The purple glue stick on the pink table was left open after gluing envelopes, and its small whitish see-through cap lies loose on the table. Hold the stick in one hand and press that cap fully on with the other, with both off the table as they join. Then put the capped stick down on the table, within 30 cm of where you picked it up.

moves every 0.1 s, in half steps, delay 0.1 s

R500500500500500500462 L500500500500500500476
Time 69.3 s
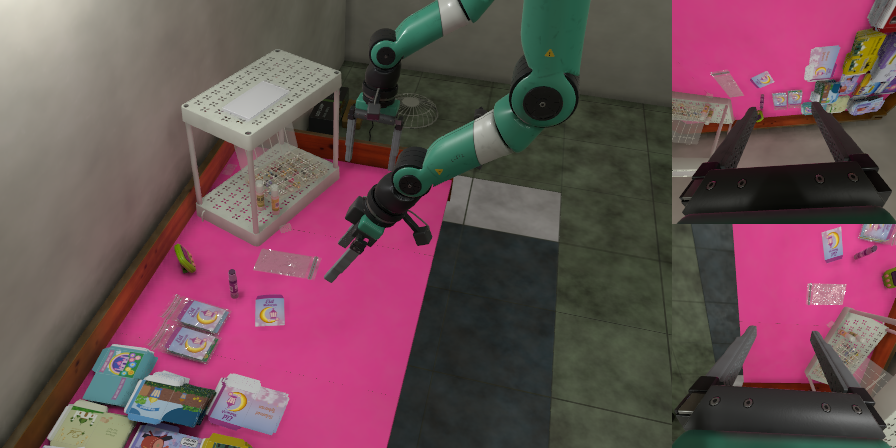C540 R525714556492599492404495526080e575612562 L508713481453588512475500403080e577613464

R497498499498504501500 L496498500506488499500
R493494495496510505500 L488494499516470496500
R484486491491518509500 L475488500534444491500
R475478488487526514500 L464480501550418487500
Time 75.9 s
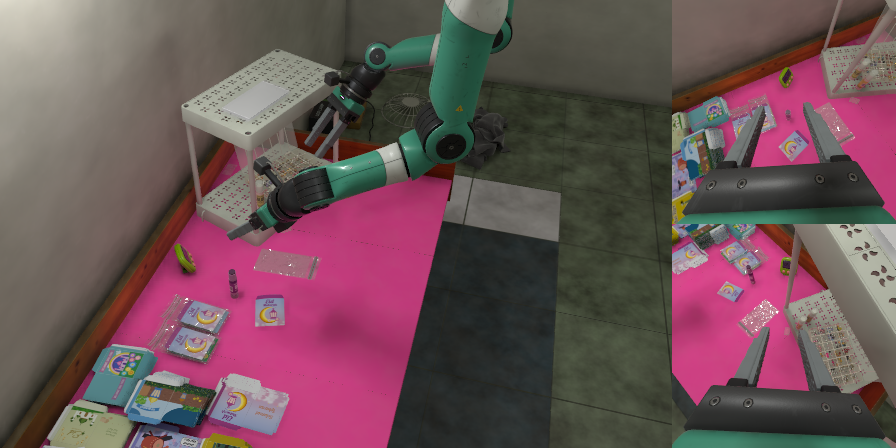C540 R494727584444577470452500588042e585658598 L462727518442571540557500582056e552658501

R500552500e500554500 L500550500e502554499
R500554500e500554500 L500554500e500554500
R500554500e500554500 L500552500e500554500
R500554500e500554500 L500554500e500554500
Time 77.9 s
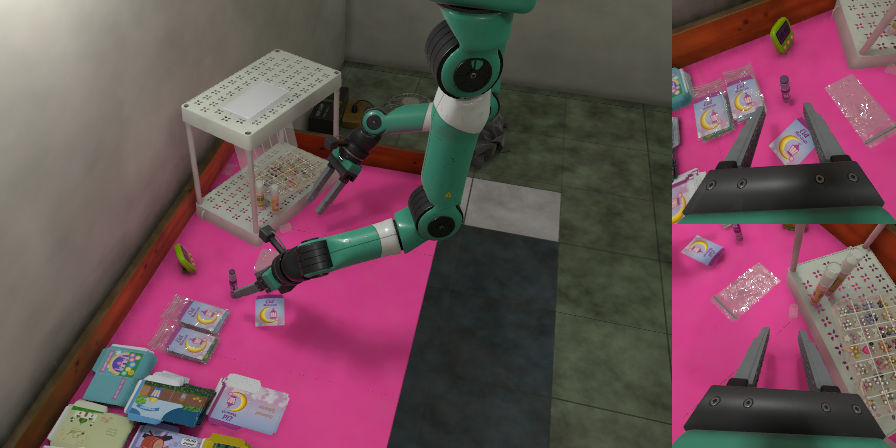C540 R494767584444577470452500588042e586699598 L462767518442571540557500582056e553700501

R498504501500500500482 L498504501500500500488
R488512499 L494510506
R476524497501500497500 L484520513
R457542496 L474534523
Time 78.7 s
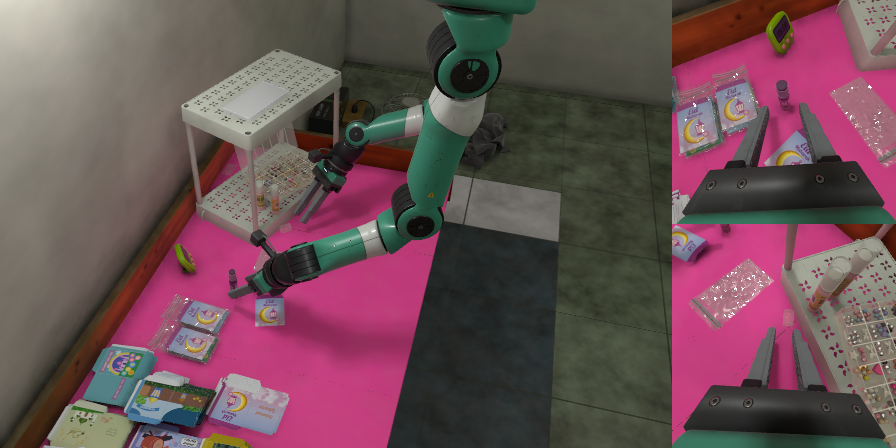C540 R484777583445578470452500588024e573699599 L455775523442571540557500582044e545699501

R473534492 L477530517
R488522495 L487520509
R496516497 L492514507
R500512500 L495510503
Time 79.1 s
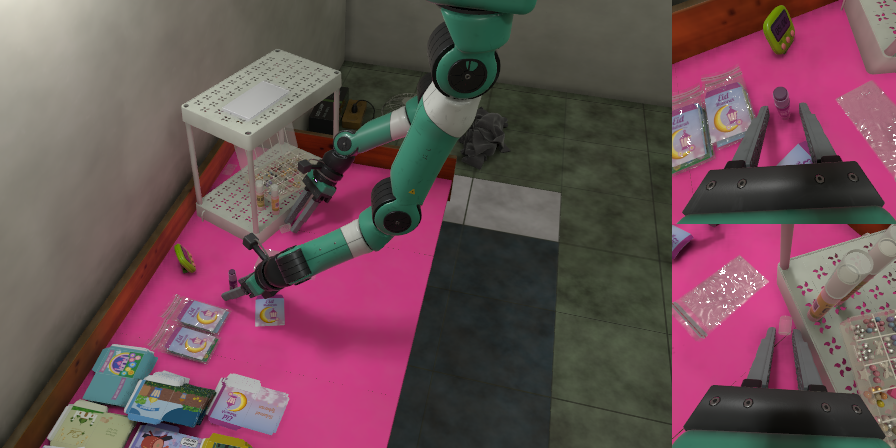C540 R480782582446579470452500588024e563698599 L452780526442571540557500582044e535697501

R500510500 L496506505
hold
hold
hold
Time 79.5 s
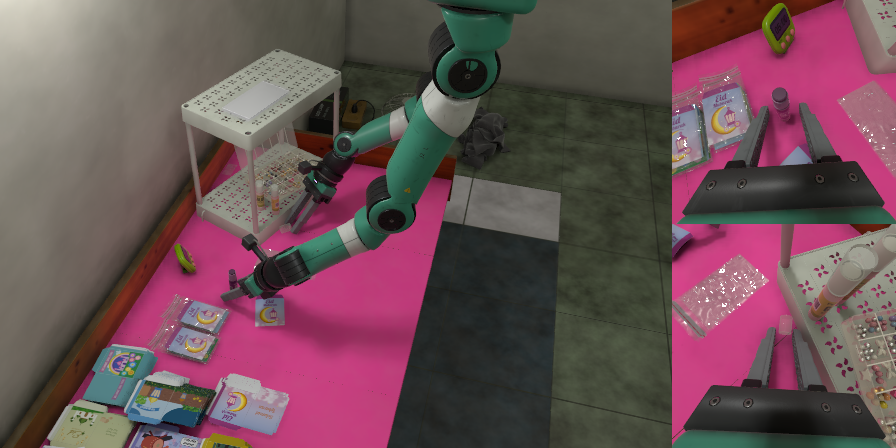C540 R480783581446578470452500588024e562697599 L451781527442571540557500582044e532696501

R500510500501500497483 L499500498500500500463
hold
hold
L498500501
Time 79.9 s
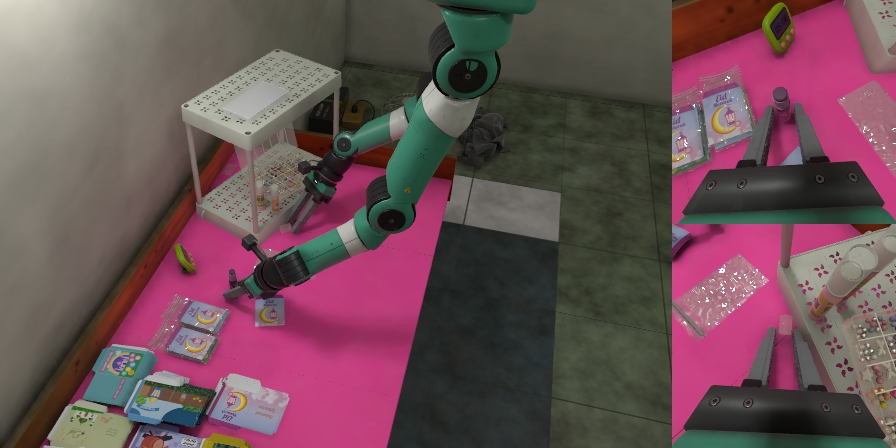C540 R480783582446578470452500588019e562697599 L451781526442571540557500582022e532696501

hold
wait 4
R502500499 L498496501
R504488500 L500492500
R507466501504494503500 L501482502500502500500
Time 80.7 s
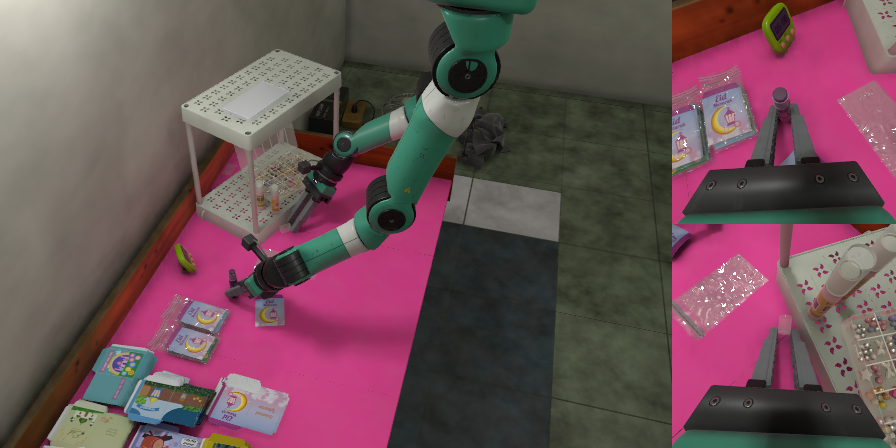C540 R480783582446579470452500588018e562697599 L451781526442571540557500582017e532696501

R509444500508486507500 L504476503
R505438488521468514500 L505476504500504500500
R495442473532450521500 L504480507500504500500
R484452458546432530500 L505486509500506500500
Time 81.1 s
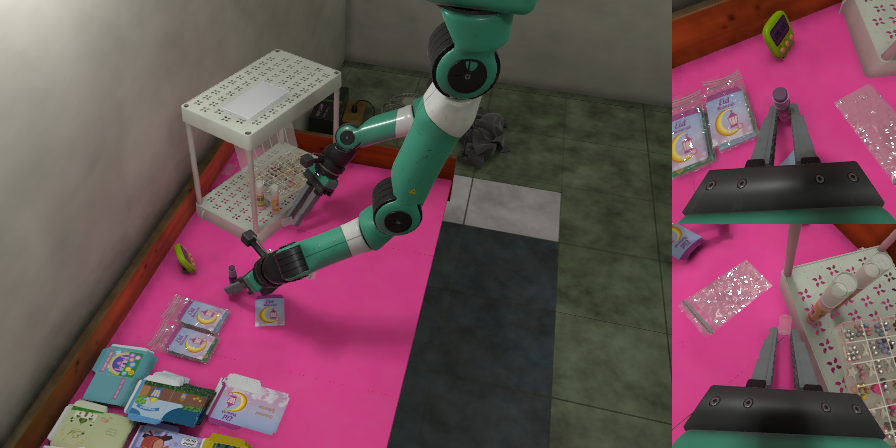C540 R481776582446579470446495584018e568699599 L451778527442571540557500582017e536697501

R479458452551422536500 L504490512502508499500
R478460446558414539500 L507494512502510499500
R476460443560410540500 L508494514502510499500
R474460444563410541500 L508494514502510499500
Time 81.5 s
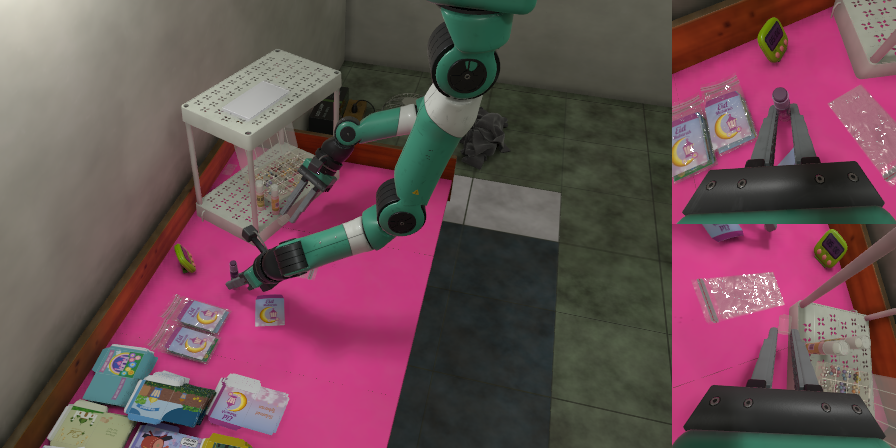C540 R478769574444577469422464551018e569699597 L452776528444571543561500580017e537697501

R474462444561412542500 L508494514502510499500
R475462445561412542500 L508494514502512499500
R476462443564410543500 L507492512500512500500
R477462444564412543500 L507492512500510500500
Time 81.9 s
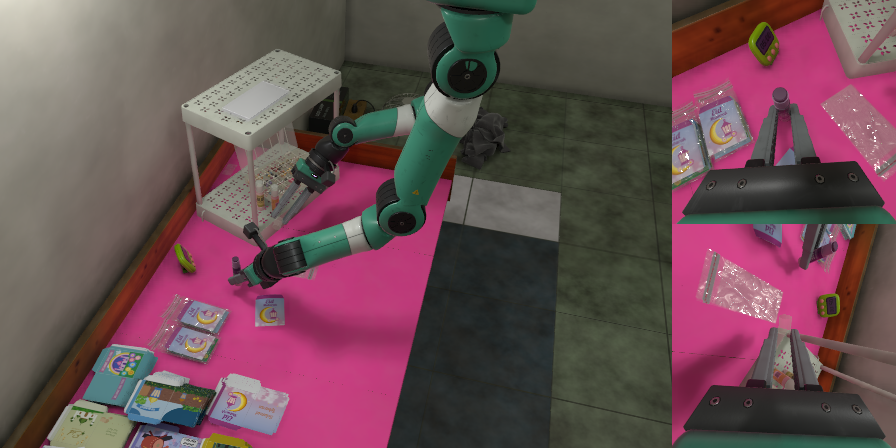C540 R474762565442575467423437492018e567698596 L453775531447571547565499576017e537697501

R476462443564414543500 L507494512500510500500
R478462446561418542500 L507494512502510499500
R478462446561418542500 L508496514502510499500
R477460444564416543500 L507494512502510499500
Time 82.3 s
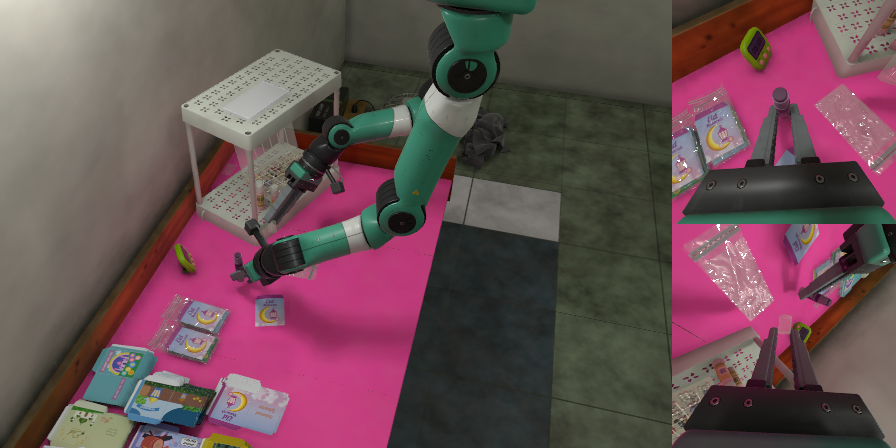C540 R470756556441573465457435437018e564698594 L455774533450571550569499572017e537697501

R476460443568414545500 L505494513502510499500
R476460443568416545500 L507492512503510501500
R475464445565420544500 L507494512503510501500
R474468448559426541500 L507494512503508501500
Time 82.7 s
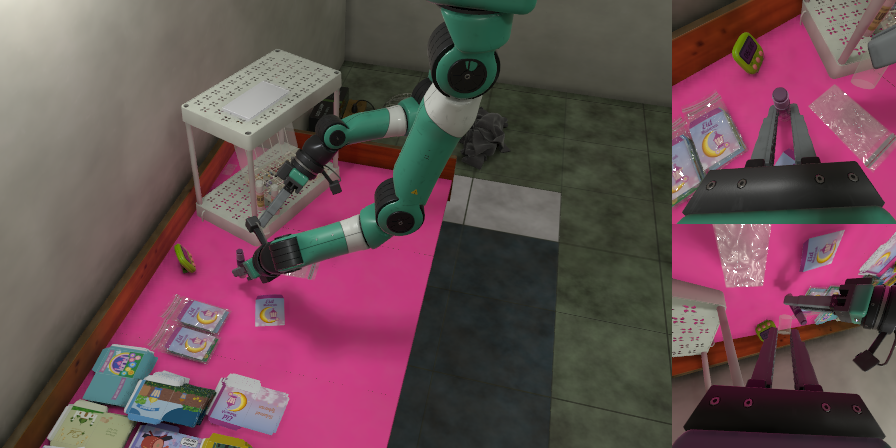C540 R467750547440571464509461408018e560697590 L456773535453571553573498568017e536697501

R471476450552436533500 L506496511500508500500
R465488456542452518500 L504496507500506500500
R458500461531470506500
R463506470519486497500 L501498502
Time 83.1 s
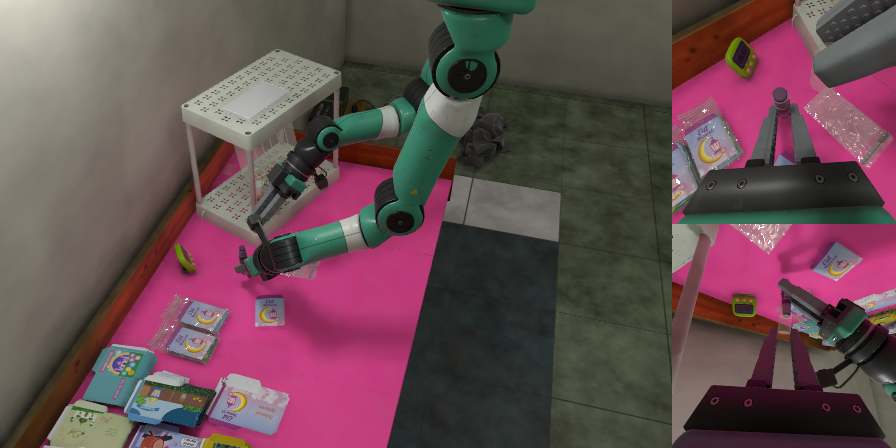C540 R462745539440570463548495413018e554694586 L457772537455570556576498564017e536697501

R472506479511494494500
R485504490 L501500502
hold
hold
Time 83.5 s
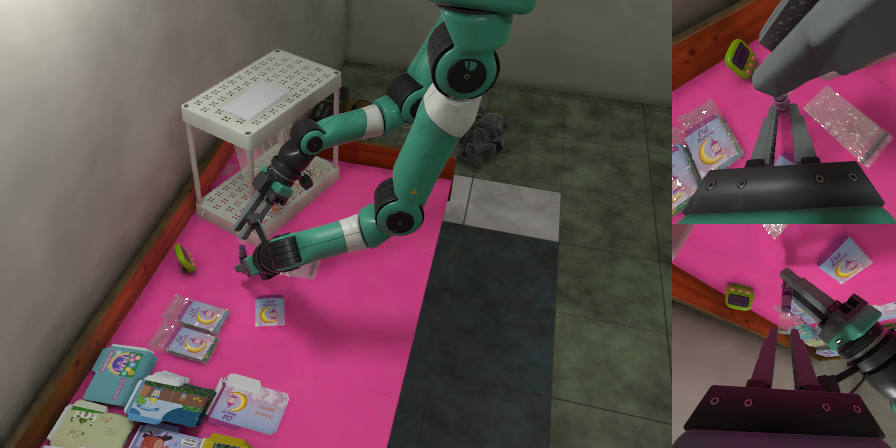C540 R457746534443575465554502416018e546689582 L457772537456570556577498564017e536697501

R500500500
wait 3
R500508500501500497500
R500516500503500496500
R497518499
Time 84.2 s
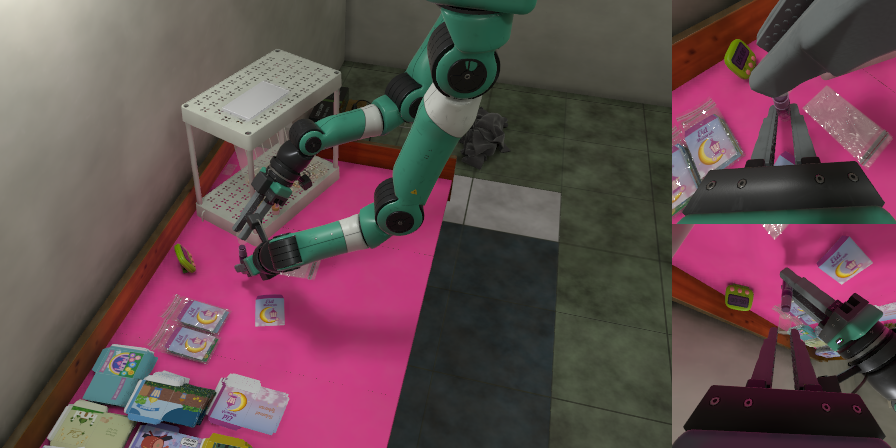C540 R457746534444575465554501416018e545689581 L457772537456570556577498564017e536697501

R495516498
R495514498
R496514497
R497514499
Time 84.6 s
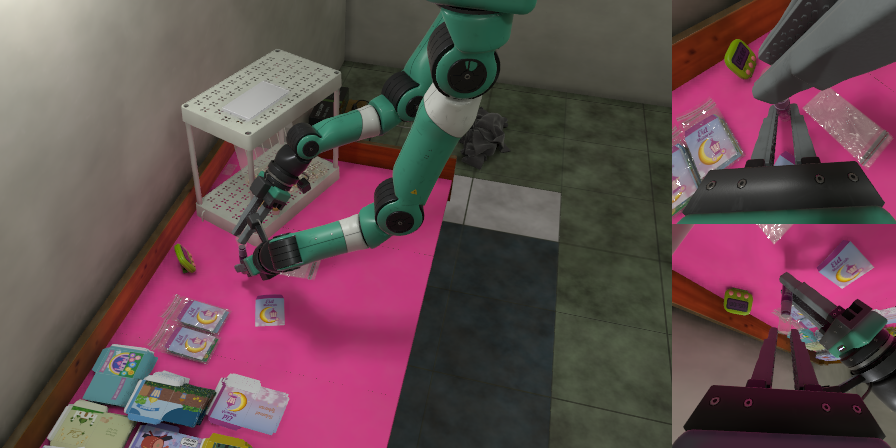C540 R456749534445576466554501416018e543688580 L457772537456570556577498564017e536697501

R500514500
R503510501
R504506503
R506504503
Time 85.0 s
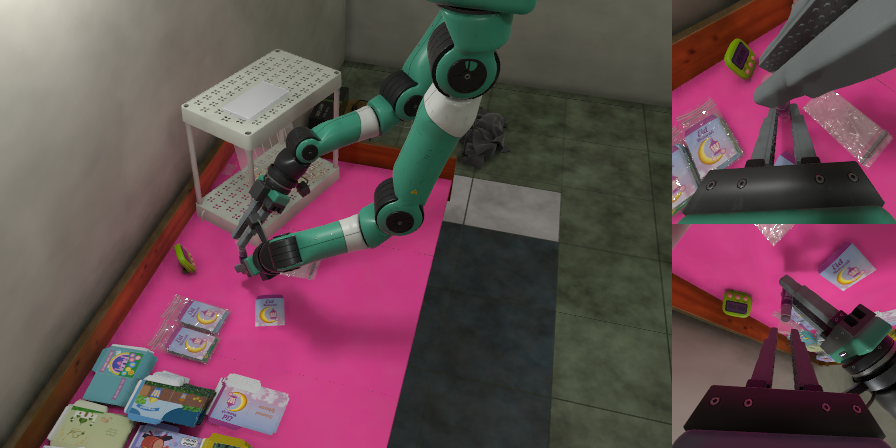C540 R456751534445576466554501416018e543687580 L457772537456570556577498564017e536697501

R506502503
R507502505497500506500
R506504503492500514500
R504506503489500517500
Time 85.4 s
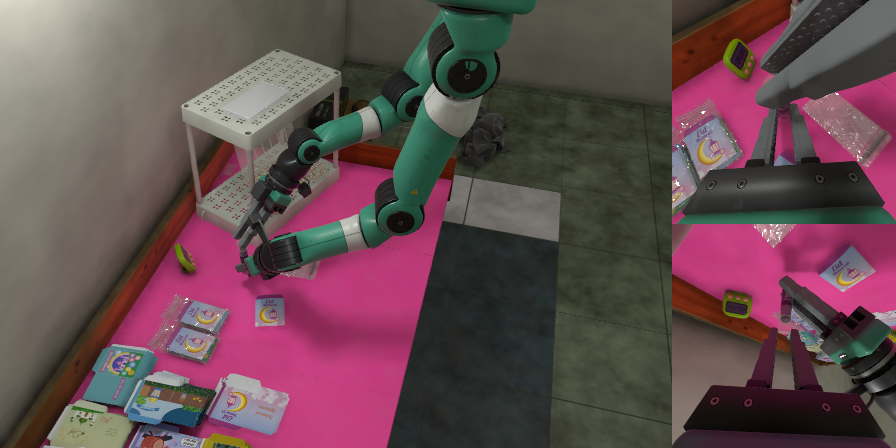C540 R456752534444575466554502416018e544688581 L457772537456570556577498564017e537697501

R504508503487500518500
R501510502491500516500
R501510502492500514500
hold
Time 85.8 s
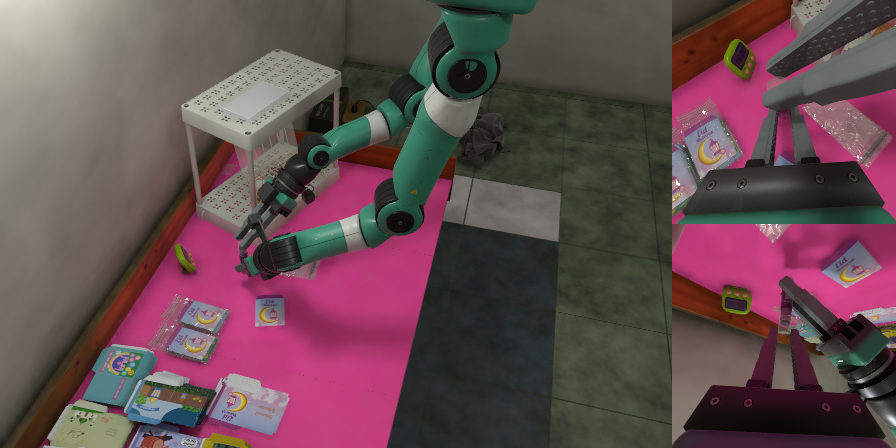C540 R457753535436567461554502416018e548691583 L457772537456570556577498564017e536697501

hold
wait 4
R499500498
hold
hold
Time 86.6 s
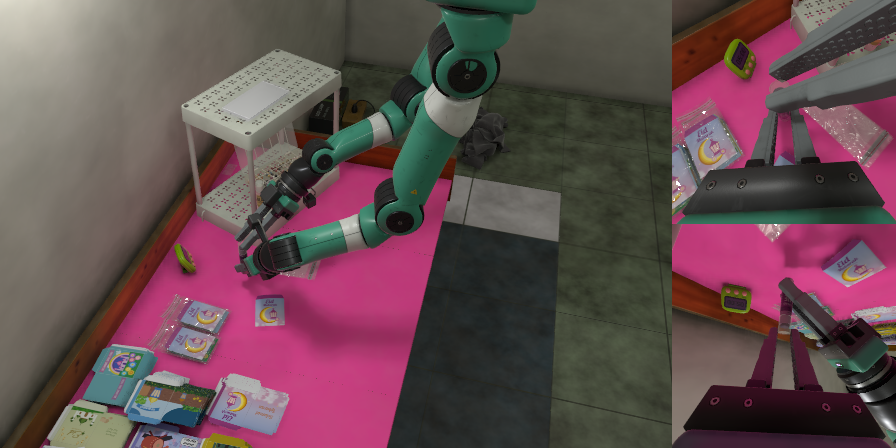C540 R457754535434564459554502416018e549691584 L457772537456570556577498564017e536697501

R501500497
hold
hold
hold
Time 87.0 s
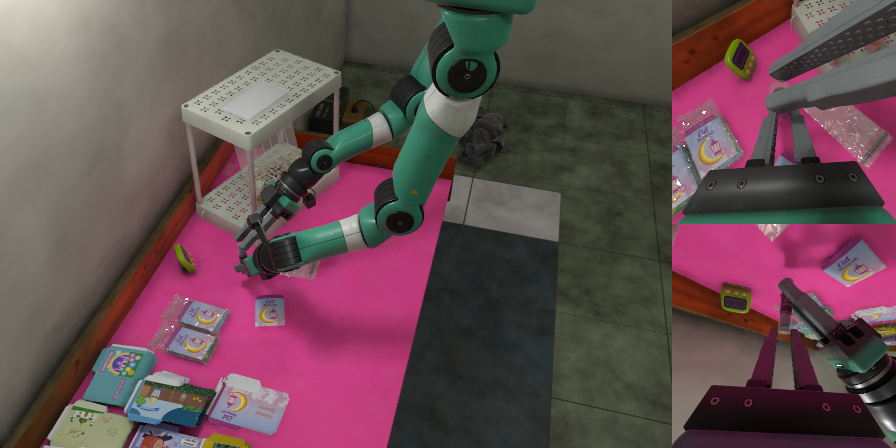C540 R457754534434564460554502416018e549691583 L457772537456570556577498564017e536697501

R500508500
R500516500
R500524500
R500528500
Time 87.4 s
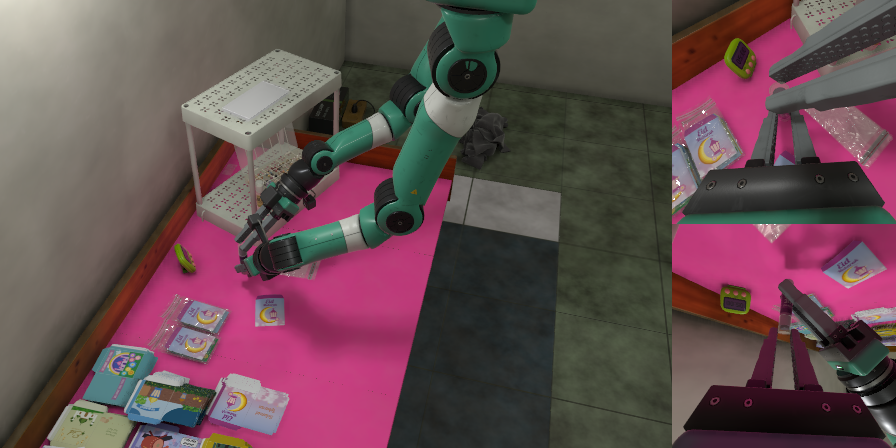C540 R457755534434564460554502416018e548691583 L457772537456570556577497564017e536697501

R501530502
R504532503
R504528503 L498488501
hold
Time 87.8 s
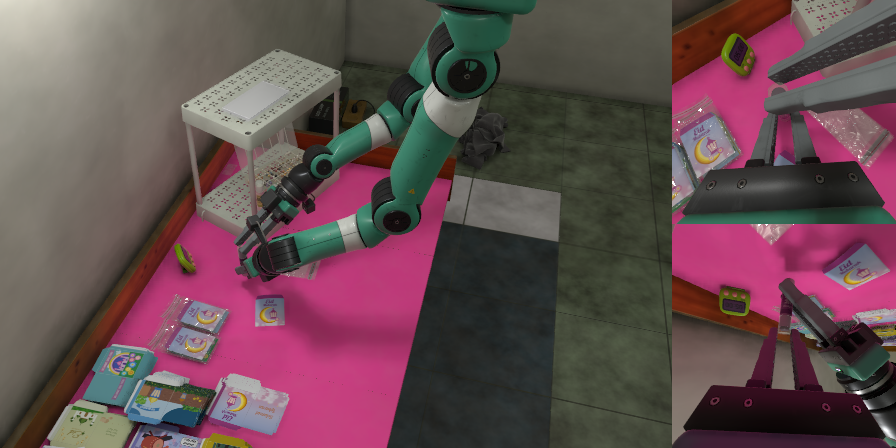C540 R456757534433562459554502416018e547690583 L457774537457571555577496564017e535697501

hold
hold
R505510502
R505500502
R504492500
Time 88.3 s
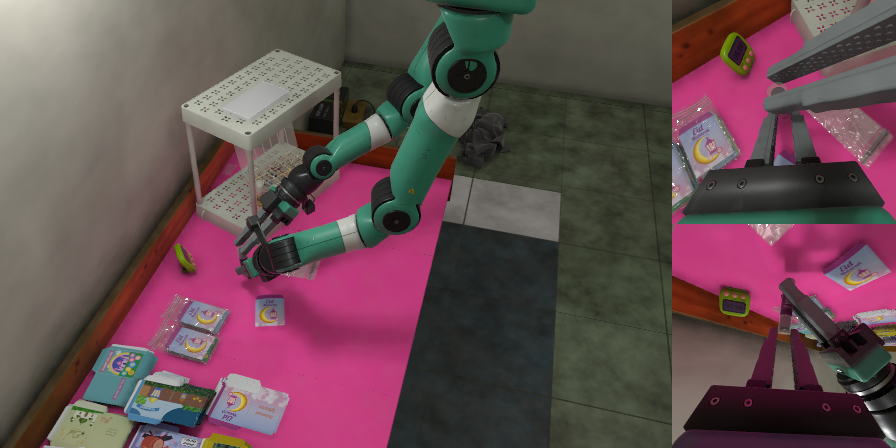C540 R456757534433562459554502416018e547690583 L457774537457571556577496564017e535697502

R504488500
R504490500
R504492498
hold
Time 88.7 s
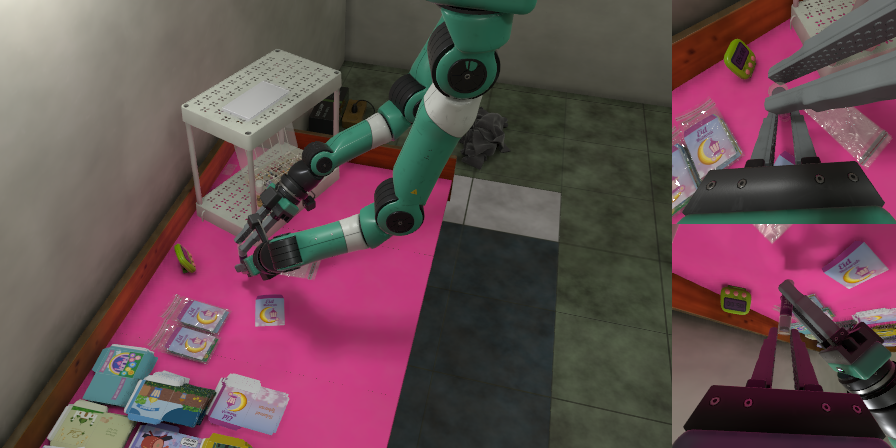C540 R456755534434563460554502416018e548691583 L457772537456570556577497564017e536697501

hold
R502498499
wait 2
R502498499500500500510
hold
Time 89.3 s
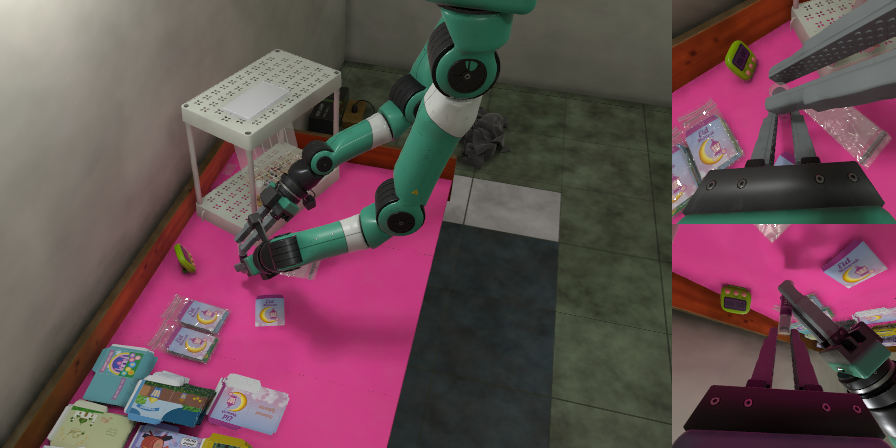C540 R457754534434564460554502416018e548691583 L457771537455570556577498564017e537697501

hold
hold
R508498507
R527494517 L499502498
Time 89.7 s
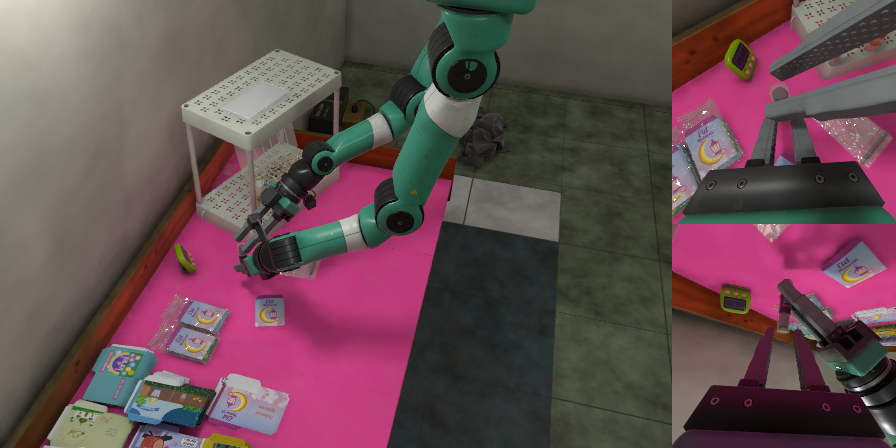C540 R457754534434564460554502416028e549691583 L457772537456570556577498564017e536697501

R549488532498500501512 L494508489500492500500
R571482543497500504500 L487518473498478501500
R578480547495500507500 L478530455496466502500
R575480546494500510500 L472540445497456504500
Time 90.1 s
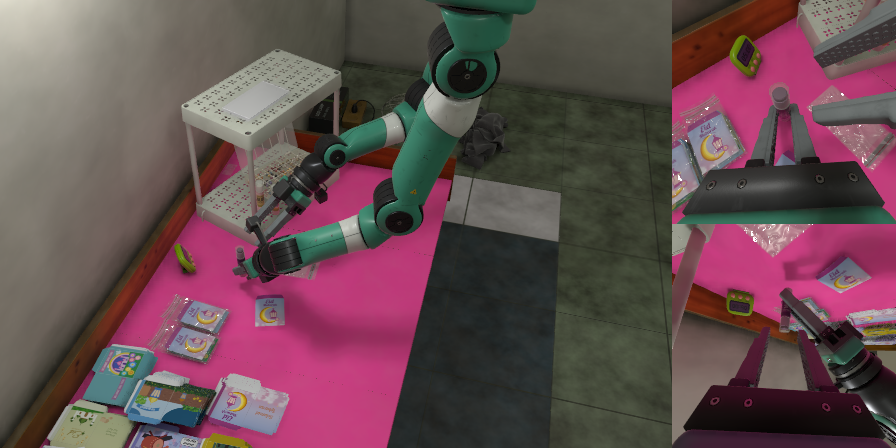C540 R465752539434563459554502416040e557695587 L455773535452570553573498568017e536697501

R558484535494500510500 L471540447497460504500
R535488522 L480536463497472504500
L490526481
R504496503 L497520490498494501500
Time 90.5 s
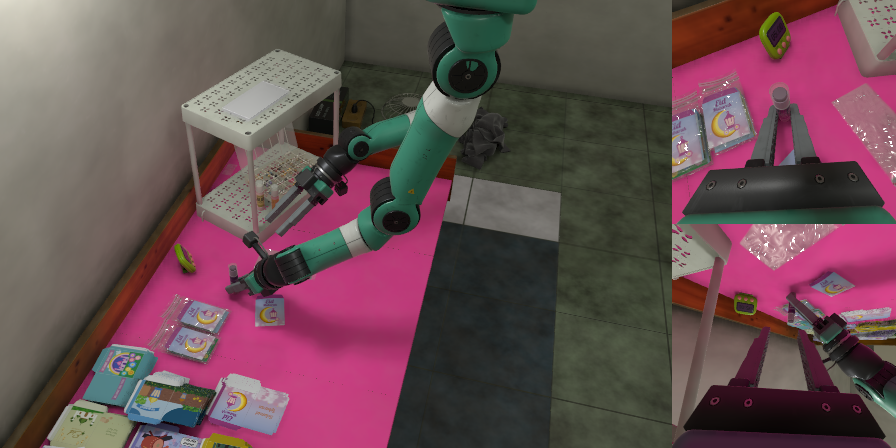C540 R474750545431559458553502415040e571699594 L451779527441569542558500582017e534697501

L498512496
hold
hold
hold
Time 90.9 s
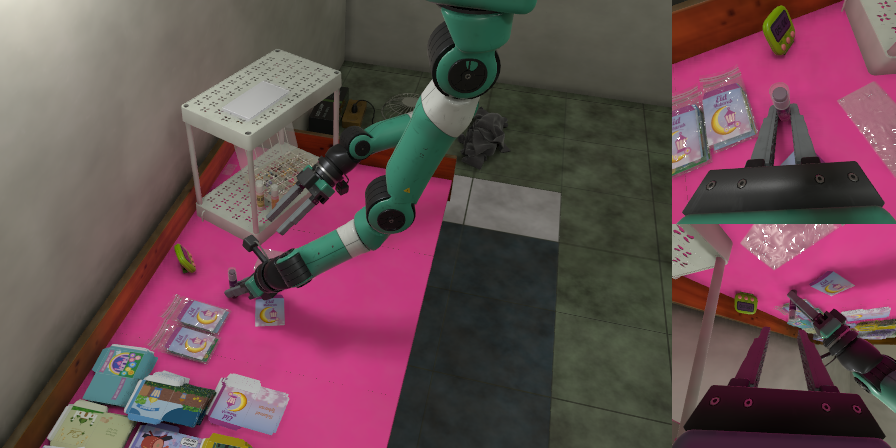C540 R474749545431558458553502416040e572699594 L451781526440569541557500583017e532696501

R500500500
hold
L502504499499500498531
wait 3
R500500500
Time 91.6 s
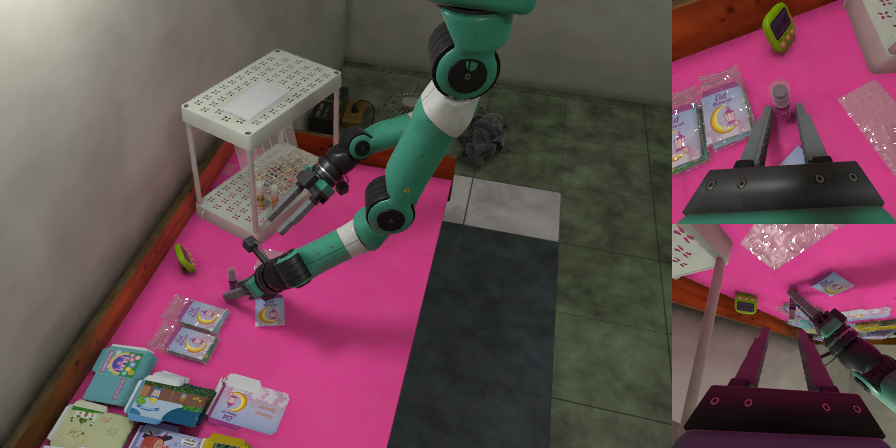C540 R474749545431558458553502416040e572699594 L451781526441570541556500583039e532696501

hold
hold
L505492497
L514484492
L529468482
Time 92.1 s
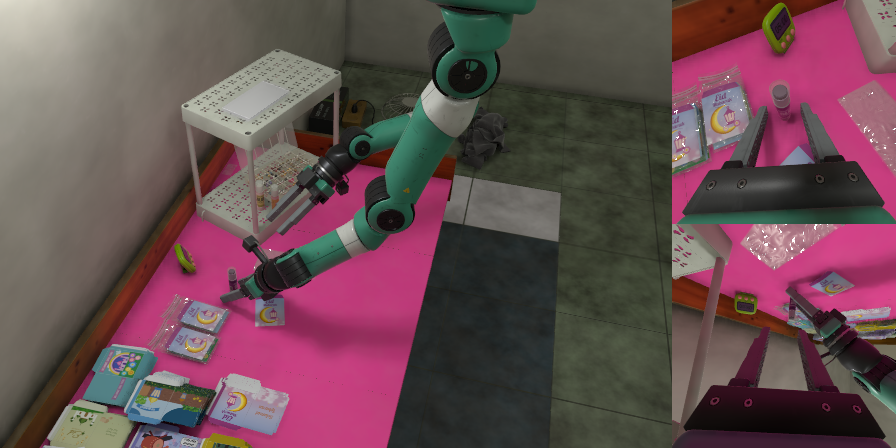C540 R474749545431558458553502416040e572699594 L451781526441570541557500582048e532696501

L542456473
L550444466
L551440463
L545446469
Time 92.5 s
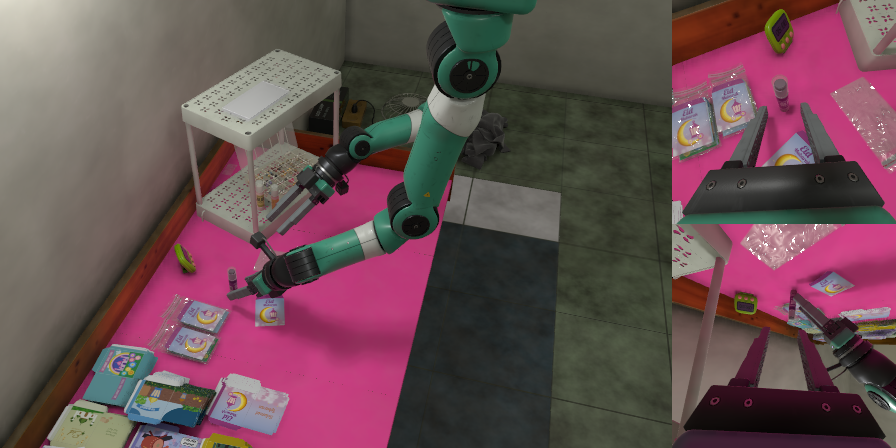C540 R474749545431558457554502416040e572699594 L457775523441570540557500583048e545699501

L537456476
L522472486
hold
hold
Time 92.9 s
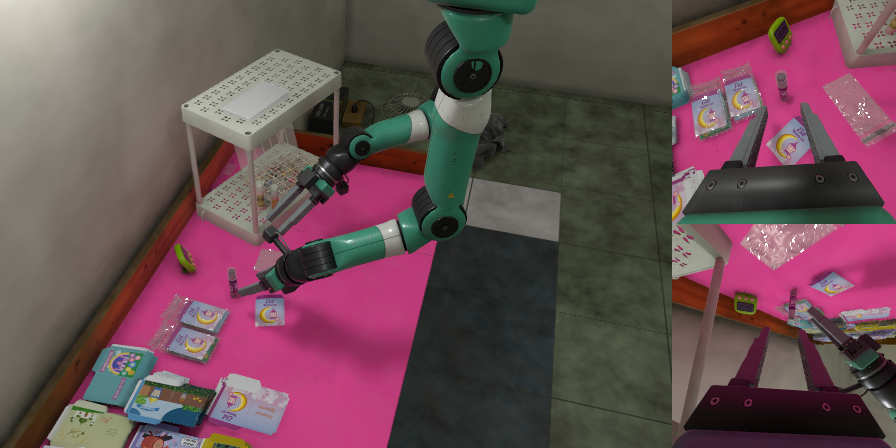C540 R474749545431558457554502416040e572699594 L463767518441570540556500583048e555700501

L500500500
hold
hold
hold
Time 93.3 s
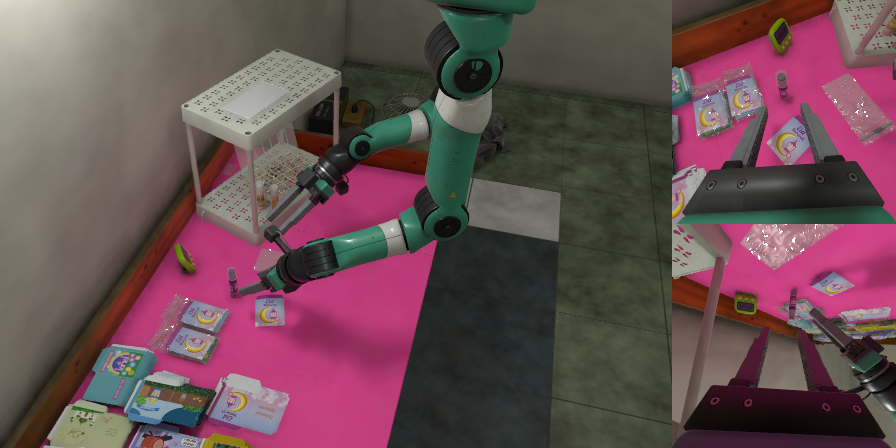C540 R474749545431558458553502416040e572699594 L464767518441570540557500582048e556700502

hold
hold
hold
hold
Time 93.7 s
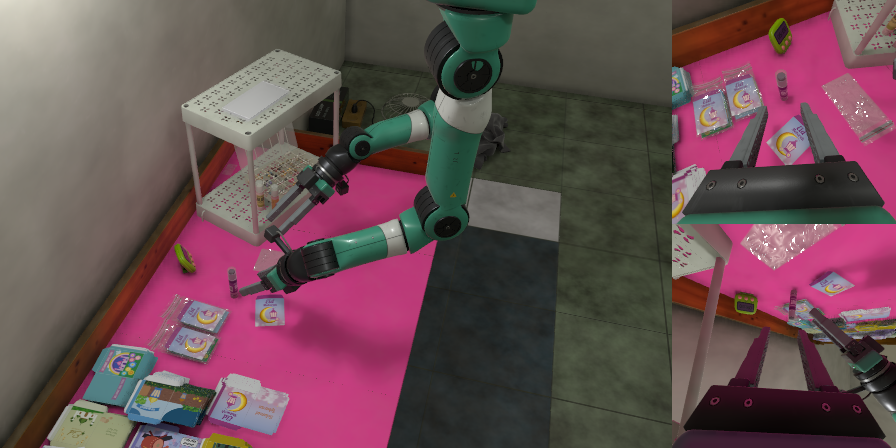C540 R474749545431558458553502416040e572699594 L464767518441570541557500583048e556700502

hold
hold
hold
hold
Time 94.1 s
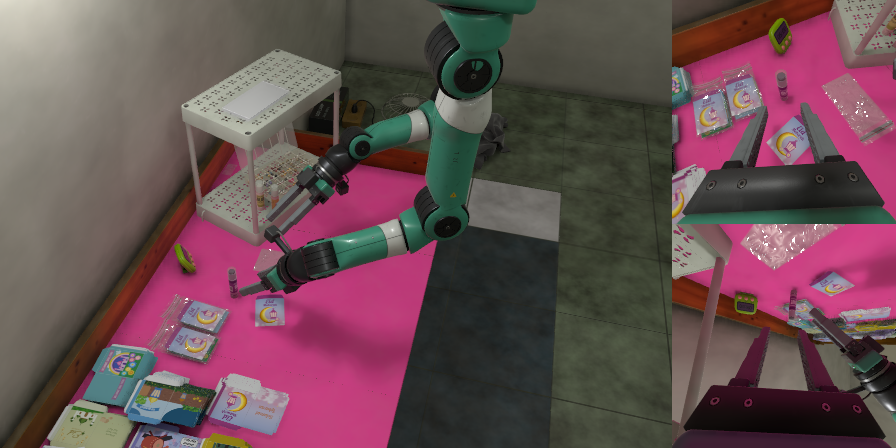C540 R474749545431558458553502416040e572699594 L464767518441570541557500583048e556700502

done
